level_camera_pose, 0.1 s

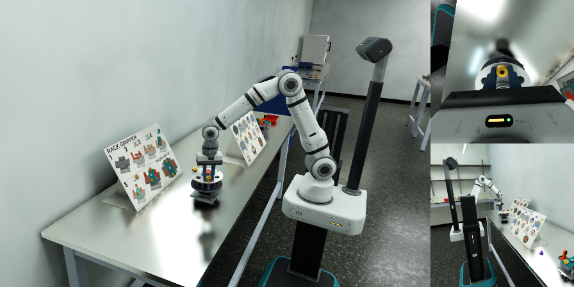R -4 644 1221, -1 100 1, -98 0 -18, 24. Base. Camera 763, 1 36 93, 100 -4 0
R499661555499600501402500482024 B500500500

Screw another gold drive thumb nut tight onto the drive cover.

R500661555500600500405500531000
